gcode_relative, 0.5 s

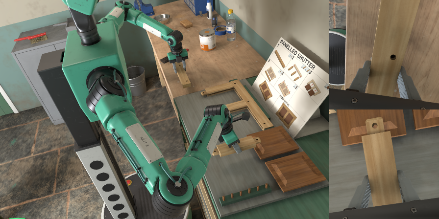R 500 -314 976, 34 0 -94, 1 -100 0, 44. L 431 381 952, 0 0 -100, 100 0 0, 45. Base. Camera 216 -1058 1870, 4 77 -64, 96 -19 -18

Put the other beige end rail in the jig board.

T1 G91 G1 X46.8 Y30.8 Z1.0 A0.0 B0.0 C0.0 S34.5
T2 G91 G1 X0.0 Y0.5 Z-0.2 A0.0 B0.0 C0.0 S34.5
